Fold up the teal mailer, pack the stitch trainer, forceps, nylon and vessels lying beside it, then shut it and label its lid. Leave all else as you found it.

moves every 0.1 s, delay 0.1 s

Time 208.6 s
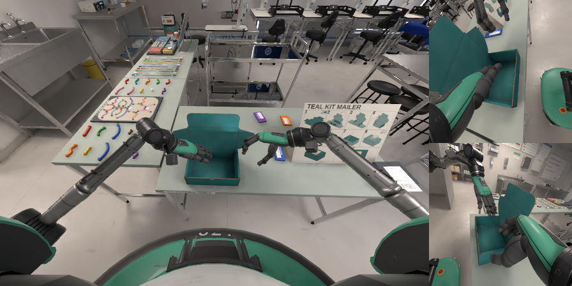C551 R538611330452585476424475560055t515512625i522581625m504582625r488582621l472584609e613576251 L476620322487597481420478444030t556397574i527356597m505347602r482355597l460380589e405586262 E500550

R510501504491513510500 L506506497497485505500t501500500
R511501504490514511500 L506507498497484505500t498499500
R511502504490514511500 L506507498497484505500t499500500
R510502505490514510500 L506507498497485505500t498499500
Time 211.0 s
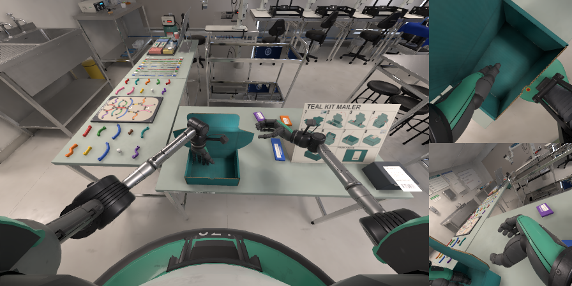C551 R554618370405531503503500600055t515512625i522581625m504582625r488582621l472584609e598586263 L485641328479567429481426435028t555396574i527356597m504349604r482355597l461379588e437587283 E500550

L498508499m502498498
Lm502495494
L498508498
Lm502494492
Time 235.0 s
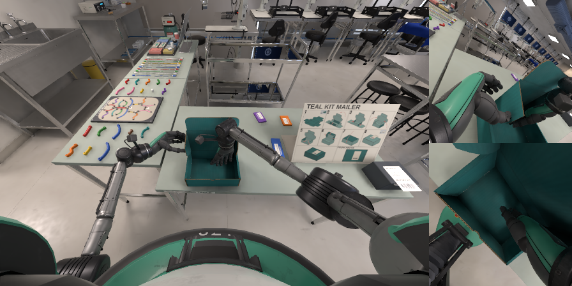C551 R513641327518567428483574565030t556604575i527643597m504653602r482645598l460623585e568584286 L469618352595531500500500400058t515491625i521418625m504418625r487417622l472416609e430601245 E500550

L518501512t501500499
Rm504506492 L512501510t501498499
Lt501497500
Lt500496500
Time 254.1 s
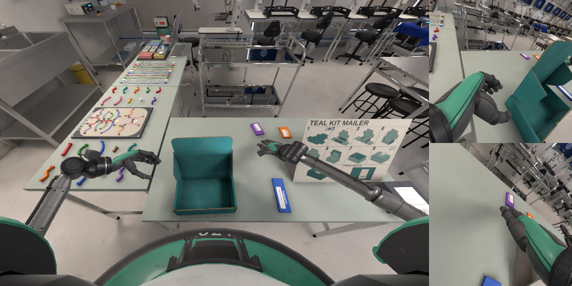C551 R565644347500600497503503600029t556604575i527643597m504653602r482645598l460623585e613573257 L444620322575564482484492402057t515490624i520417625m504417625r488417622l472415609e406589223 E500550

hold
hold
hold
R501502518
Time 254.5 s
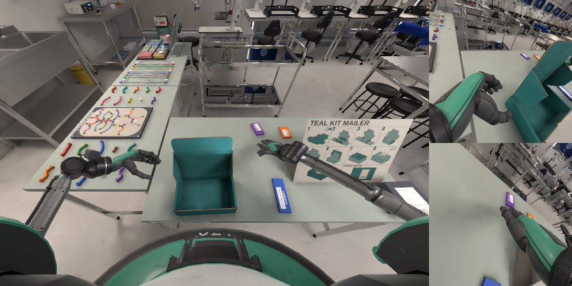C551 R565645346500600496503504600029t556604575i527643597m504653602r482645598l460623585e613573256 L443620322575564482484492402057t515490624i520417625m504417625r488417622l472415609e406589223 E500550

R501504538500499500500
R501506552
R501506555500498500500
R501505552
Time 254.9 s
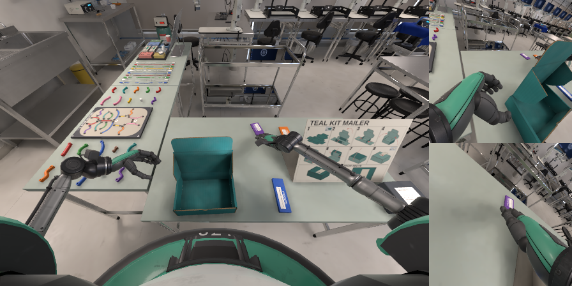C551 R566647362500600496502504600029t556604575i527643597m504653602r482645598l460623585e607576264 L443620322575564482484492402057t515490624i520417625m504417625r488417622l472415609e406589223 E500550

R501504544501499500500
R501502526
hold
R501500501
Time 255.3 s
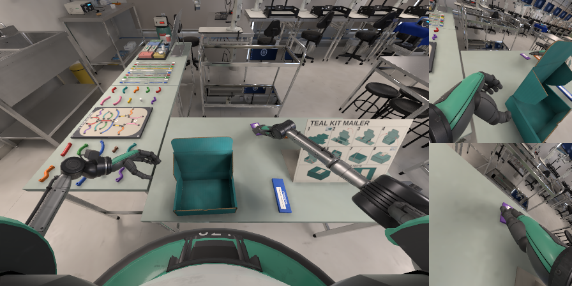C551 R566648377500600495500505600029t556604575i527643597m504653602r482645598l460623585e596578277 L444620322575564482484492402057t515490624i520417625m504417625r488417622l472415609e406589222 E500550

R500500500501500500500
R500502500
R500511500
R501520501501500501500
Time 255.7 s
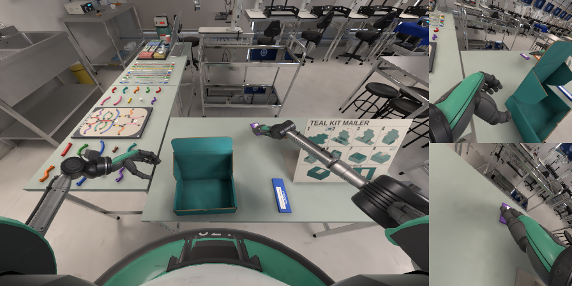C551 R566649377500600496500504600029t556604575i527643597m504653602r482645598l460623585e596578277 L443620322575564482484492402057t515490624i520417625m504417625r488417622l472415609e406589223 E500550

R500522501
R501519500
R500515500
R500512500
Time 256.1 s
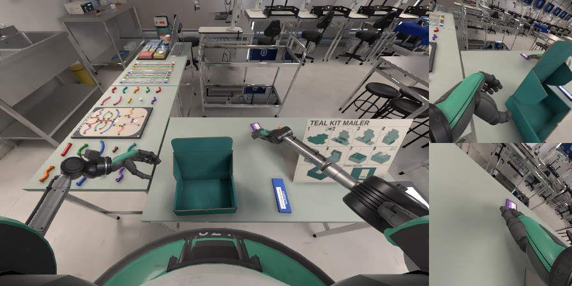C551 R566657377499600497500503600029t556604575i527643597m504653602r482645598l460623585e593580278 L443620322575564482484492402057t515490624i520417625m504417625r488417622l472415609e406589223 E500550

hold
R500502500
Rm500499502
hold
Rm500499501
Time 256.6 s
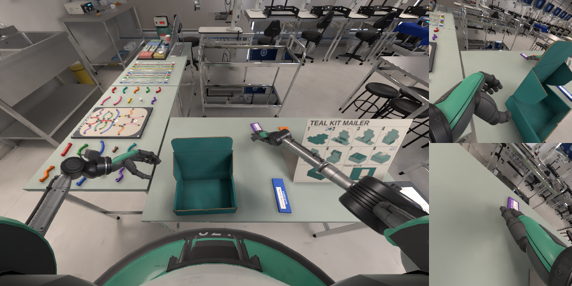C551 R566660377499600497500503600030t556604575i527643597m504653601r482645598l460623585e591581278 L444620322575564482484492402057t515490624i520417625m504417625r488417622l472415609e406589223 E500550

hold
R500502500
Rm500500501
R500502500m500499502
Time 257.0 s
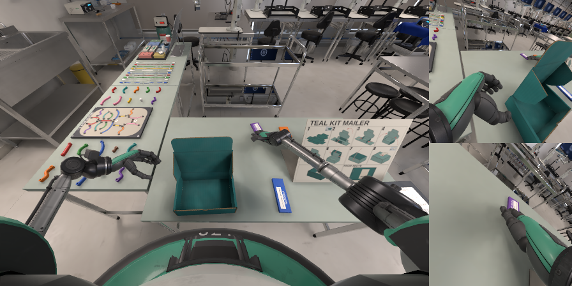C551 R566660377499600498500502600030t556604575i527643597m504654601r482645598l460623585e591581278 L443620322575564482484492402057t515490624i520417625m504417625r488417622l472415609e406589223 E500550

R500503500m500499502
hold
hold
Rm500496504
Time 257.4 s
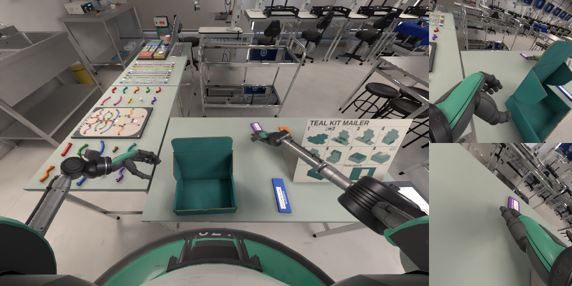C551 R566660378500600498500502600031t556604575i527643597m504655600r482645598l460623585e590581278 L444620322575564482484492402057t515490624i520417625m504417625r488417622l472415609e406589223 E500550

Rm500496505
Rm501496504
R500501497m501497503
R494501486m501494505
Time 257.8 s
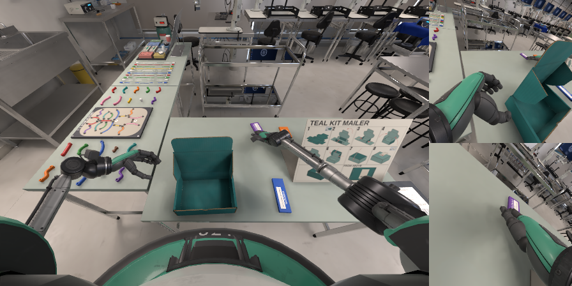C551 R566660378499600499500501600030t556604575i527643597m504654602r482645598l460623585e590581278 L444620322575564482484492402057t515490624i520417625m504417625r488417622l472415609e406589223 E500550

R488502473m501494505
R483502464m501499500
R482503461m501500499
R482503462m501500498
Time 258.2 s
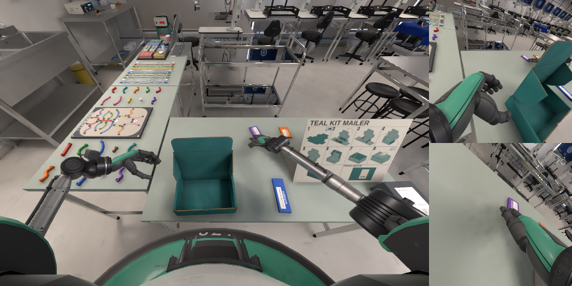C551 R561660367499600499500501600029t556604575i527643597m504652604r482645598l460623585e595583271 L443620322575564482484492402057t515490624i520417625m504417625r488417622l472415609e406589223 E500550

R482503463m501500498
R483502462m501500497
R483502461498499500500m501501496
R486502460m500498499e511499481
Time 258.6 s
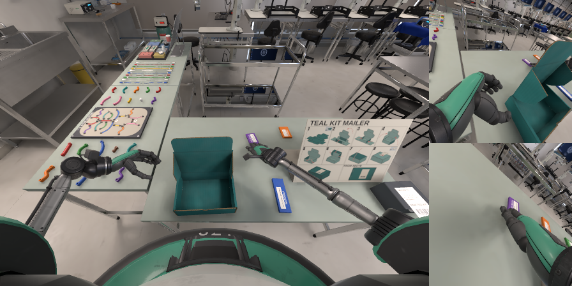C551 R554660352499600499500501600030t556604575i527643597m505654601r482645598l460623585e599585261 L444620322575564482484492402057t515490624i520417625m504417625r488417622l472415609e406589223 E500550

R488501460m500502496
R491500460m500500499
R493500460
R494500461m500501500
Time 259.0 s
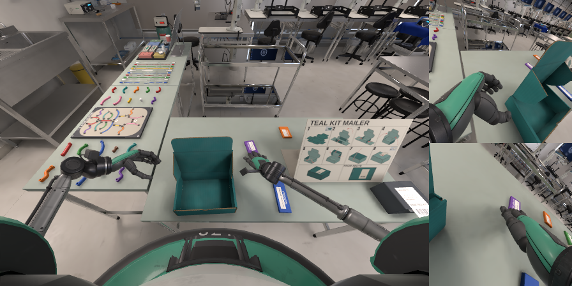C551 R549660336499600498500502600030t556604575i527643597m505654598r482645598l460623585e604585252 L443620322575564482484492402057t515490624i520417625m504417625r488417622l472415609e406589223 E500550

R495500460
R495500460m499501501
R495500461m499499503
R495500462m500498504e509492483
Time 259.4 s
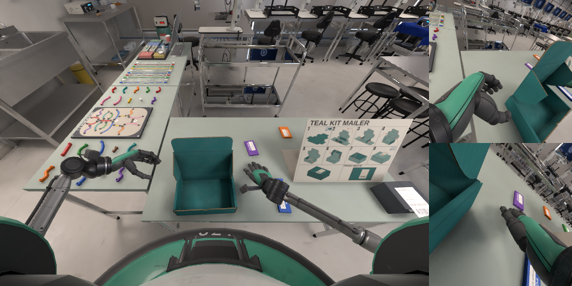C551 R547660319499600498500502600031t556604575i527643597m504656598r482645598l460623585e608583242 L443620322575564482484492402057t515490624i520417625m504417625r488417622l472415609e406589223 E500550

R496500466m500498503
R498501479
hold
R500500500
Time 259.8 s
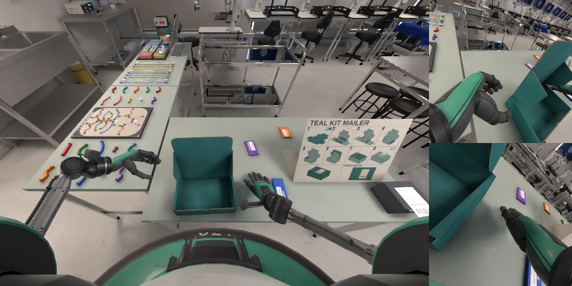C551 R546660308499600498500502600030t556604575i527643597m504653602r482645598l460623585e610580236 L443620322575564482484492402057t515490624i520417625m504417625r488417622l472415609e406589223 E500550

hold
R500498501
R500489508
R501479518499499500500
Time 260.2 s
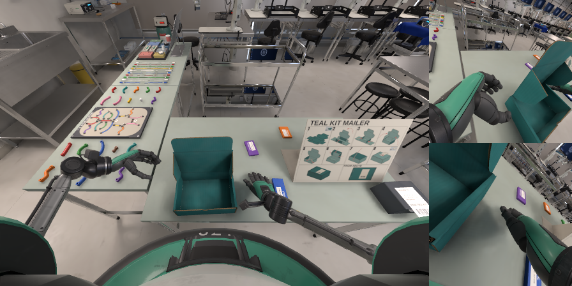C551 R546660308499600498500502600030t556604575i527643597m504653602r482645598l460623585e611580236 L443620322575564482484492402057t515490624i520417625m504417625r488417622l472415609e406589223 E500550

R503479531498498499500
R505486541498497499500
R507492548497497500500
R509495550497496500500
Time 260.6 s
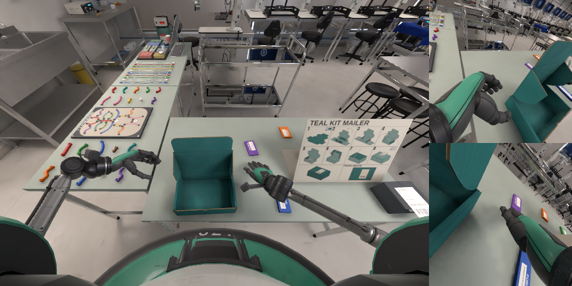C551 R548653322501600495497505600030t556604575i527643597m504653602r482645598l460623585e610580243 L443620322575564482484492402057t515490624i520417625m504417625r488417622l472415609e406589223 E500550

R510496550497496500500
R510498548498496500500
R507503538498497500500
R504509525499498500500
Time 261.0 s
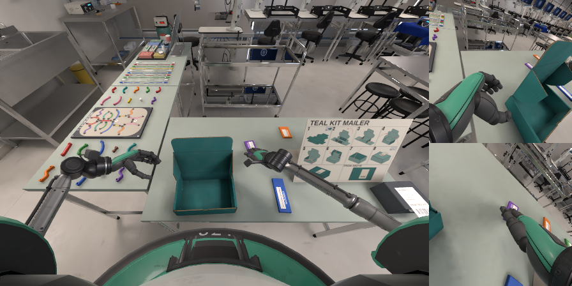C551 R551652342501600490491510599030t556604575i527643597m504653602r482645598l460623585e606581255 L443620322575564482484492402057t515490624i520417625m504417625r488417622l472415609e406589223 E500550

R502514512
R501515503
R500510499
hold
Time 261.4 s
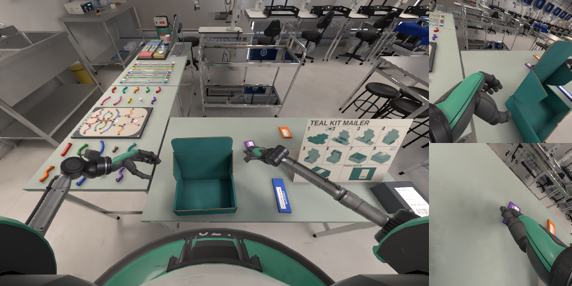C551 R552657346501599489490511599030t556604575i527643597m504654602r482645598l460623585e602583260 L444620322575564482484492402057t515490624i520417625m504417625r488417622l472415609e406589223 E500550

hold
hold
Rm500499501
R501501500
R501502500
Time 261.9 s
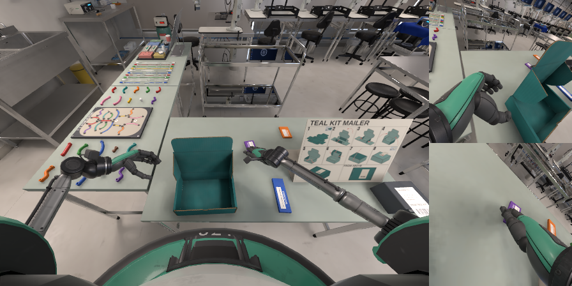C551 R552658346501600490490510599030t556604575i527643597m504654601r482645598l460623585e602583260 L443620322575564482484492402057t515490624i520417625m504417625r488417622l472415609e406589223 E500550

R500503500
R500503500m500498502
R500503500
hold
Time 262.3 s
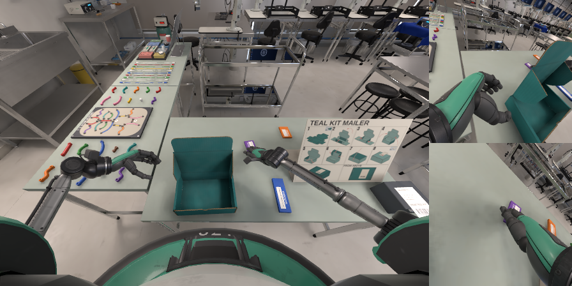C551 R552658347501600491490509599030t556604575i527643597m505654600r482645598l460623585e602584260 L444620322575564482484492402057t515490624i520417625m504417625r488417622l472415609e406589223 E500550

Rm500498503
Rm500497504
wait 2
R500502493m500496504
R499502482
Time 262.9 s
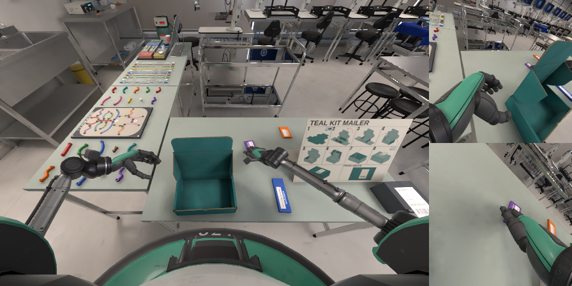C551 R552658347501600491490509599030t556604575i527643597m505655601r482645598l460623585e602584260 L444620322575564482484492402057t515490624i520417625m504417625r488417622l472415609e406589223 E500550

R498503474m500496505
R497503470
R497502470m500495506
R497502470
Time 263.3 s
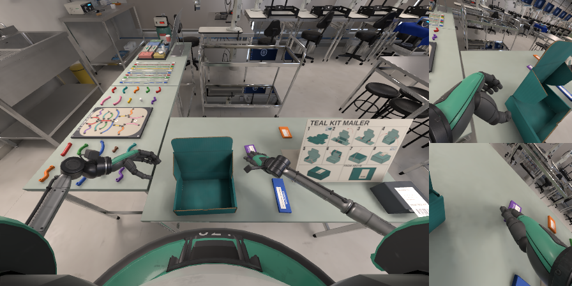C551 R551659337501600492490509599031t556604575i527643597m504656599r482645598l460623585e605583254 L443620322575564482484492402057t515490624i520417625m504417625r488417622l472415609e406589223 E500550

R498503470
R498503470m500494507
R498503470
R497503469m500493508
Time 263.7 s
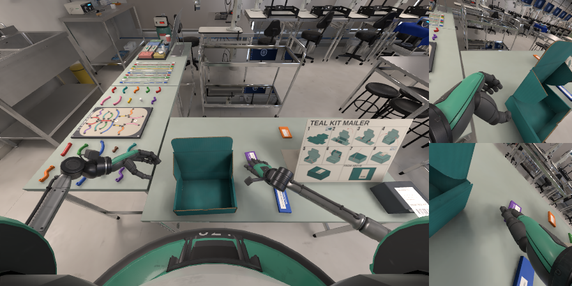C551 R551659325501600492490508599031t556604575i527643597m504655600r482645598l460623585e609581246 L444620322575564482484492402057t515490624i520417625m504417625r488417622l472415609e406589223 E500550

R498503469
R498503470497499500500m501493508
R498503476
Rm501492508
